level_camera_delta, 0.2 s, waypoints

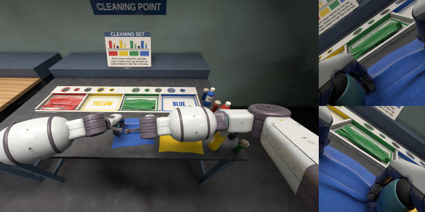R -59 613 382, 0 100 1, 3 -1 100, 0, tips 22 52 151, 30 72 154, 6 71 154. L -243 613 387, 0 100 0, -3 0 -100, 38, tips 21 -28 153, 30 -86 154, 6 -88 154. Base. Head 0 46. Camera 633, 0 72 70, 100 0 0

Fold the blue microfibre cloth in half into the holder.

R500502500499500499500t501513495i499490496m501495498 L500505499499499499478t502484497i500509498m501506499 B500500500 E500500
